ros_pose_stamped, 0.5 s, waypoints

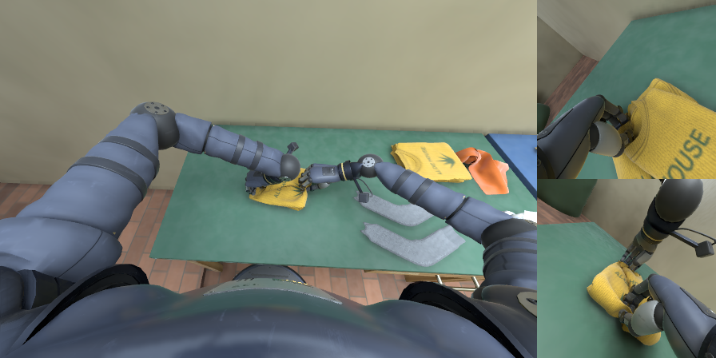R 446 -120 828, 2 34 -94, 4 94 34, 0, tips 17 44 122, 21 60 126, 5 56 124, -13 53 122, -28 55 109. L 450 50 823, -2 -5 -100, -38 -92 5, 0, tips 16 -46 121, 21 -58 125, 4 -54 123, -12 -53 121, -27 -55 109. Base. Head 3 58. Camera 119 3 1414, 53 3 -85, 5 -100 0
right_pose: {position: {x: 0.4463, y: -0.1200, z: 0.8283}, orientation: {x: 0.021, y: 0.984, z: 0.175, w: 0.005}}
right_gripper: {position: 0.0000}
right_thumb: {thumb_x: 0.0166, thumb_y: 0.0437, thumb_z: 0.1217}
right_index: {index_x: 0.0211, index_y: 0.0597, index_z: 0.1256}
right_middle: {middle_x: 0.0046, middle_y: 0.0560, middle_z: 0.1242}
right_ring: {ring_x: -0.0126, ring_y: 0.0529, ring_z: 0.1217}
right_little: {little_x: -0.0277, little_y: 0.0548, little_z: 0.1095}
left_pose: {position: {x: 0.4499, y: 0.0496, z: 0.8234}, orientation: {x: 0.981, y: -0.194, z: -0.004, w: 0.027}}
left_gripper: {position: 0.0000}
left_thumb: {thumb_x: 0.0160, thumb_y: -0.0461, thumb_z: 0.1206}
left_index: {index_x: 0.0213, index_y: -0.0583, index_z: 0.1248}
left_middle: {middle_x: 0.0038, middle_y: -0.0537, middle_z: 0.1234}
left_ring: {ring_x: -0.0121, ring_y: -0.0530, ring_z: 0.1215}
left_little: {little_x: -0.0272, little_y: -0.0548, little_z: 0.1092}
base: {forward: 0.0000, left: 0.0000, turn_left: 0.000}
head: {pan: 0.052, tilt: 1.014}

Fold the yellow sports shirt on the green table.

right_pose: {position: {x: 0.4466, y: -0.1209, z: 0.8266}, orientation: {x: 0.020, y: 0.985, z: 0.174, w: 0.005}}
right_thumb: {thumb_x: 0.0169, thumb_y: 0.0572, thumb_z: 0.1158}
right_index: {index_x: 0.0204, index_y: 0.0472, index_z: 0.1211}
right_middle: {middle_x: 0.0047, middle_y: 0.0531, middle_z: 0.1229}
right_ring: {ring_x: -0.0126, ring_y: 0.0531, ring_z: 0.1216}
right_little: {little_x: -0.0276, little_y: 0.0548, little_z: 0.1095}
left_pose: {position: {x: 0.4488, y: 0.0496, z: 0.8211}, orientation: {x: 0.981, y: -0.191, z: -0.005, w: 0.028}}
left_gripper: {position: 0.0089}
left_thumb: {thumb_x: 0.0150, thumb_y: -0.0330, thumb_z: 0.1239}
left_index: {index_x: 0.0212, index_y: -0.0612, index_z: 0.1250}
left_middle: {middle_x: 0.0037, middle_y: -0.0615, middle_z: 0.1250}
left_ring: {ring_x: -0.0121, ring_y: -0.0617, ring_z: 0.1215}
left_little: {little_x: -0.0281, little_y: -0.0635, little_z: 0.1092}
base: {forward: 0.0001, left: 0.0000, turn_left: 0.000}
head: {pan: 0.049, tilt: 1.014}
